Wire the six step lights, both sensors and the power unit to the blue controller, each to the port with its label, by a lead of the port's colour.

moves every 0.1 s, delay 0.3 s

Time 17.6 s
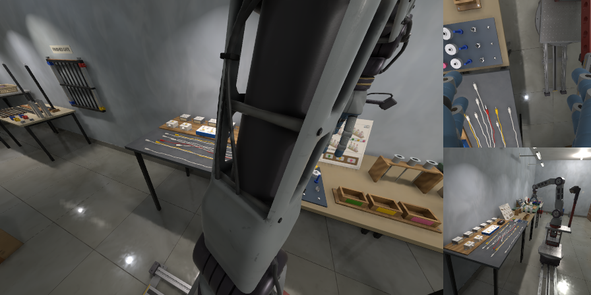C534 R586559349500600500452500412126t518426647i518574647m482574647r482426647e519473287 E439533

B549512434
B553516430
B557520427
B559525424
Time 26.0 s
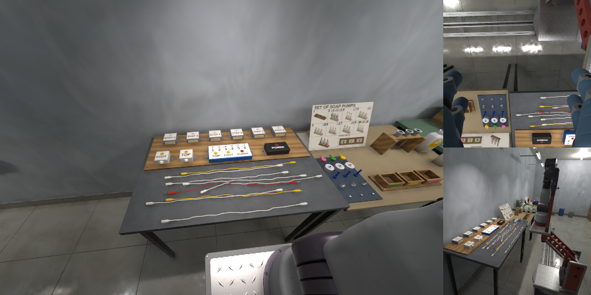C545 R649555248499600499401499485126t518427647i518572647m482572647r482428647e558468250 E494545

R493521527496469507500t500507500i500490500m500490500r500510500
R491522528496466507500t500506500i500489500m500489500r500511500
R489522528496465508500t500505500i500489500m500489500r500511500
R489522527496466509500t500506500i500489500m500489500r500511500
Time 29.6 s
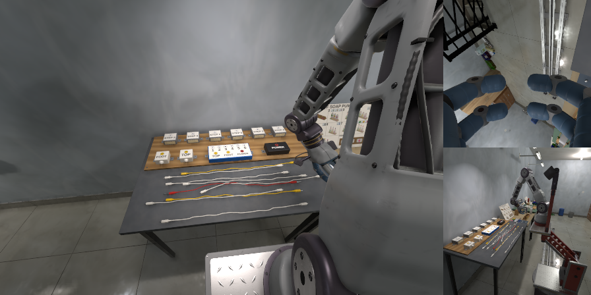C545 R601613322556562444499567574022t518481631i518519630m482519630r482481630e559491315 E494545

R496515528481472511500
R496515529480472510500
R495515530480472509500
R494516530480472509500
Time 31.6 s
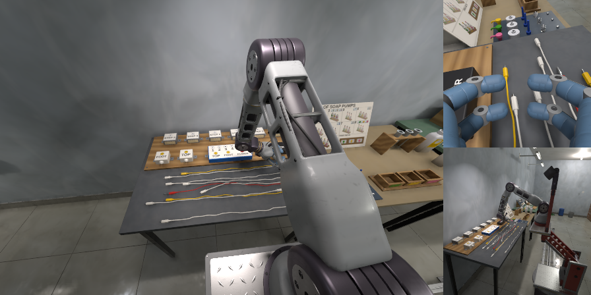C545 R579651381586550508506506400022t518481631i518519630m482519630r482481630e531532346 E494545

hold
hold
hold
Rm500491503r500509503
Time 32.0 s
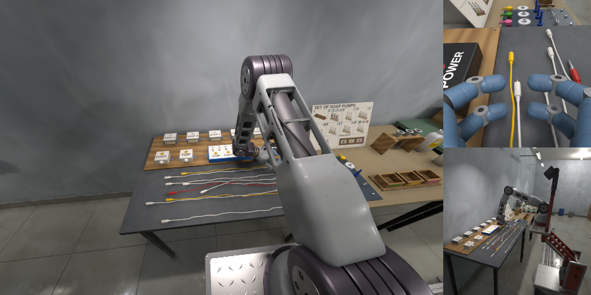C545 R578658383586550510511500401022t518481631i518519630m482519630r482481630e530537348 E494545

hold
Rm500491503r500509503
Rm500491502r500509502
Rm500494503r500506503
Rm500497504r500503504
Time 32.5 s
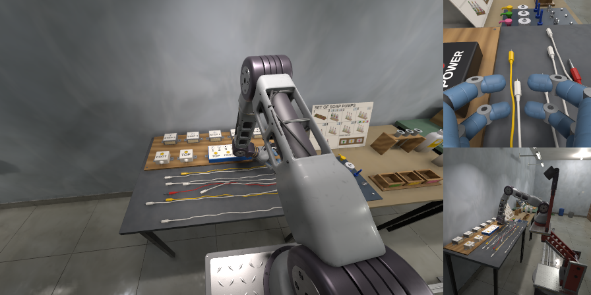C545 R578658383586550510511500401022t518481631i518519630m482512633r482488633e530537348 E494545

Rm500501505r500499505
Rm500503505r500497505
Rm500505505r500495505
Rm500506505r500494505
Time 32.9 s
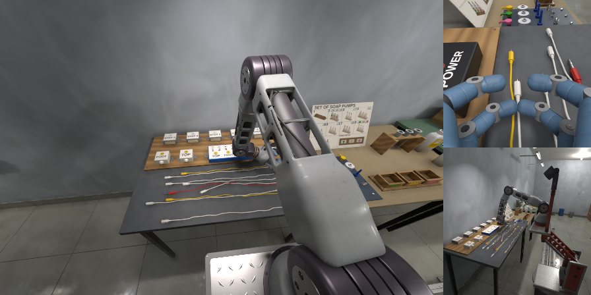C545 R578658383586550510511500401022t518481631i518519630m482508639r482492639e530537348 E494545

Rm500506505r500494505
hold
Rm500499502r500501502
hold
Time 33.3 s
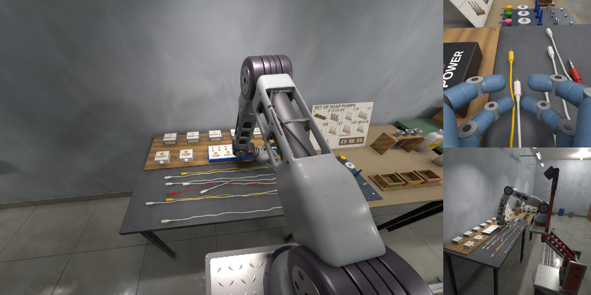C545 R578658383586550510511500401022t518481631i518519630m482514645r482486645e530537348 E494545

hold
hold
hold
hold
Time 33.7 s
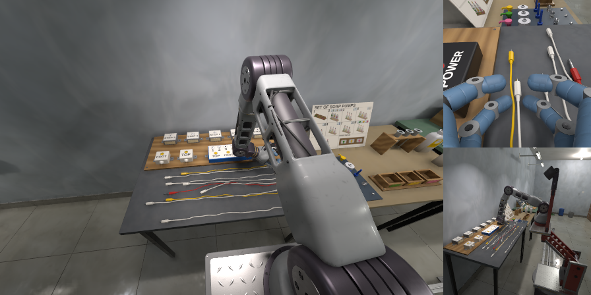C545 R578658383586550510511500401022t518481631i518519630m482514647r482486647e530537348 E494545

hold
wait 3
Rm500495500r500505500
hold
hold
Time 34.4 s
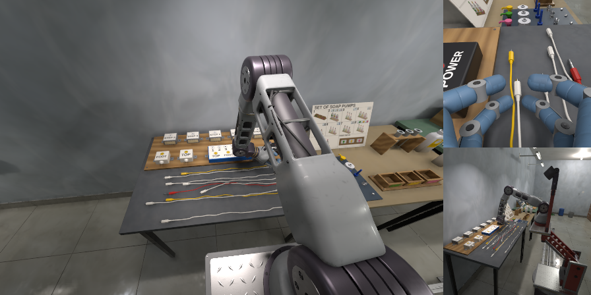C545 R578658383586550510511500401022t518481631i518519630m482513647r482487647e530537348 E494545

hold
hold
hold
hold
hold
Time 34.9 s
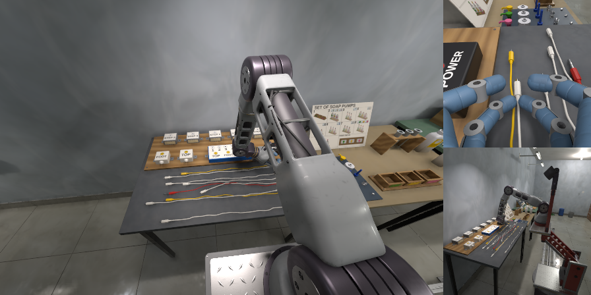C545 R578658383586550510511500401022t518481631i518519630m482508647r482492647e530537348 E494545

hold
R508502501499499503500
R516505502499498506500
R522507502498498508500
R521509502498498509500
R515510502499499506500
R507510501500499503500
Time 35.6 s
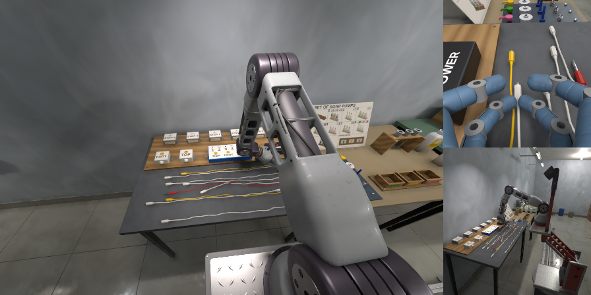C545 R583660383582557511513499401022t518481631i518519630m482508647r482492647e537535348 E494545

R503509498
R502506494
R500502492
R500499490r500501499
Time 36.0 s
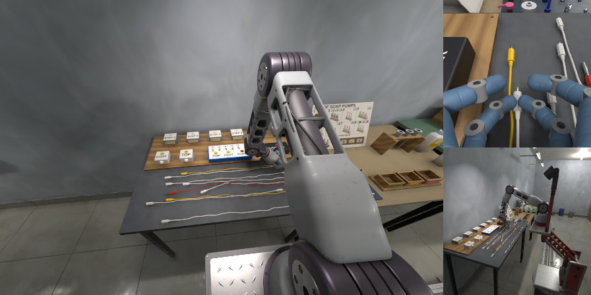C545 R588664384578562511515500401022t518481631i518519630m482508647r482492647e542536349 E494545

R498495493500500499500r500503499
R494490497500500497500r500504498
R487490498501500494500r500502499
R483494497501500493500r500499500
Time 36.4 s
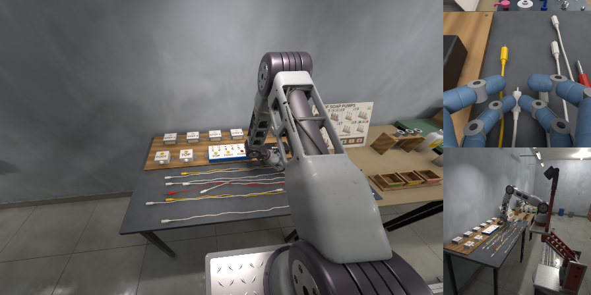C545 R587664380578561512515500401022t518481631i518519630m482508647r482492646e541535348 E494545

R482497497501500492500
R485497498501501493500
R491499499500501496500
R497500500
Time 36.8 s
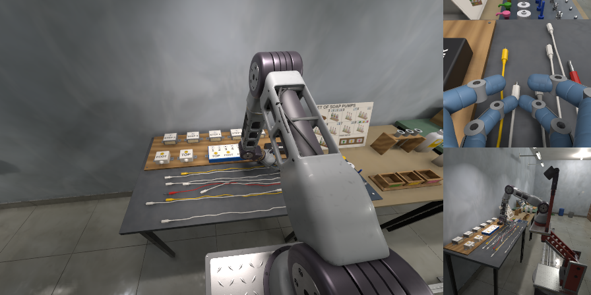C545 R581661379584553513515500401022t518481631i518519630m482508647r482493646e533536348 E494545

hold
hold
Rm500505500r500495501
hold
hold
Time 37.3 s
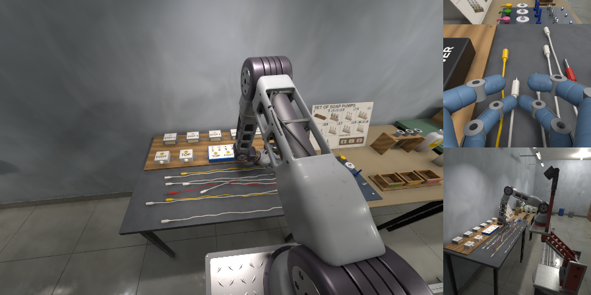C545 R579660379586550512514499401022t518481631i518519630m482508647r482492646e530537348 E494545

Rr500498500
hold
hold
hold
hold
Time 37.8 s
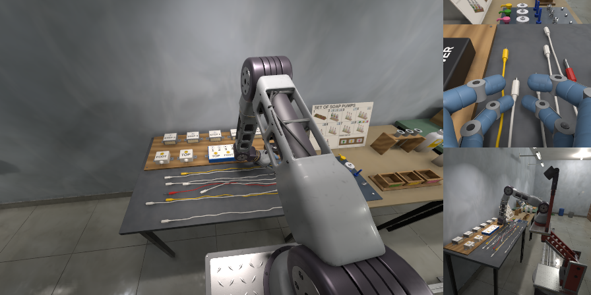C545 R579660379586550512514499401022t518481631i518519630m482513647r482487647e530537348 E494545

hold
R503502502500503500500
R506505504501505500500
R507510504501506500500
R506512504500506500500
R504512503
R503509501
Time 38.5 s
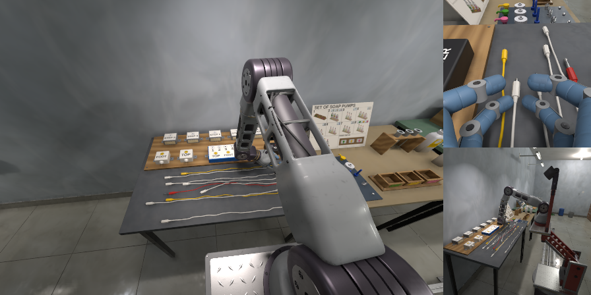C545 R581662380586550508509500400022t518481631i518519630m482513647r482487647e532540349 E494545

R503506500
R503502500501500500500
hold
hold
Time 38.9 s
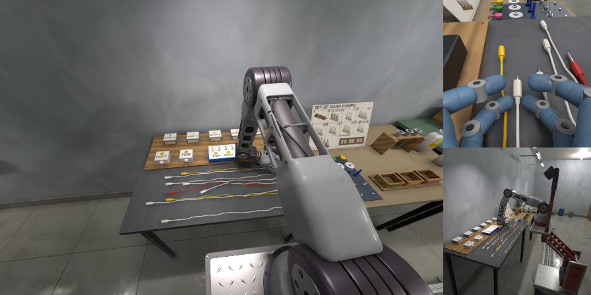C545 R582666381587550504505500400022t518481631i518519630m482513647r482487647e533545351 E494545

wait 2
R501501500
hold
R500501500
hold
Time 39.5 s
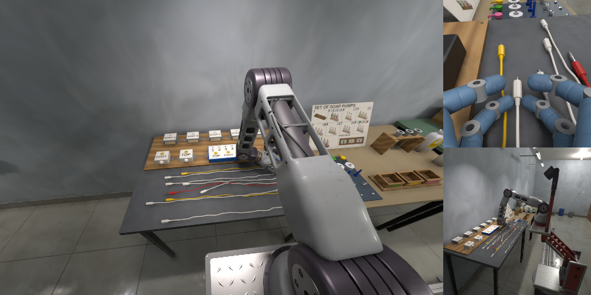C545 R583666381586550505505501400022t518481631i518519630m482513647r482488647e534545351 E494545

hold
hold
Rm500495500r500504500
hold
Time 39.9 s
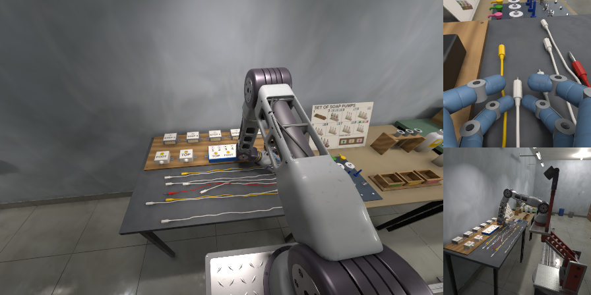C545 R583667381587550505505501400022t518481631i518519630m482513647r482488646e534545351 E494545

hold
hold
Rm500498499
Rm500497498r500506499
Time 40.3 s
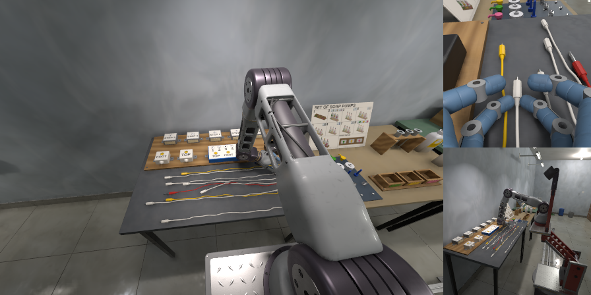C545 R583666381587550505505501400022t518481631i518519630m482510647r482489647e534545351 E494545

Rm500496498r500509498
Rm500495498r500512497
Rr500514496
Rm500494498r500514495
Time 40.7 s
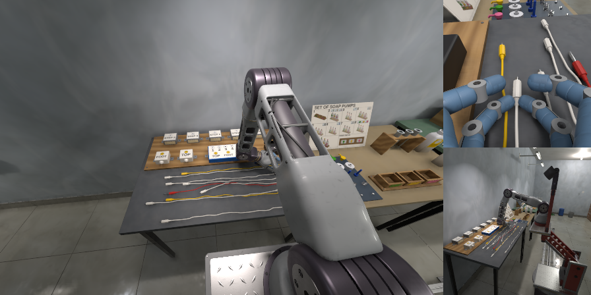C545 R583666381586550505505501400022t518481631i518519630m482509646r482490647e534545351 E494545

Rm500493498r500514494
Rm500491497r500513493
Rm500487493r500511494
Rm500484492r500515492
